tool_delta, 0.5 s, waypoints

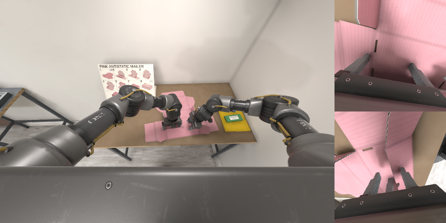R 160 729 355, -24 96 11, 12 14 -98, 55. L 34 765 354, 0 100 0, 99 0 17, 109. Base. Head 0 57. Camera 779, 0 84 54, 100 0 0

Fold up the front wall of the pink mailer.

R494544449505507499499 L499499509500500501501 B500500500
